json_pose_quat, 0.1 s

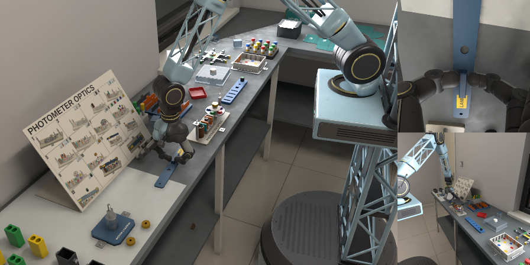R 625 286 16, 0 0 -100, 100 -9 0, 9, tips 0 -18 158, 30 120 161, 0 15 160, -30 125 157. Base. Camera 255 1297 888, 22 -79 -58, -97 -25 -1
{"arm": {"position": [0.625, 0.286, 0.016], "rotation": [0.001, -0.738, -0.674, -0.001], "gripper": 0.009, "thumb": [0.000, -0.018, 0.158], "index": [0.030, 0.120, 0.161], "middle": [0.000, 0.015, 0.160], "ring": [-0.030, 0.125, 0.157]}, "base": [0.000, 0.000, 0.000]}

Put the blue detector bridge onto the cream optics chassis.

{"arm": {"gripper": 0.004, "thumb": [0.000, -0.017, 0.157], "index": [0.030, 0.125, 0.156], "middle": [0.000, 0.012, 0.159]}}
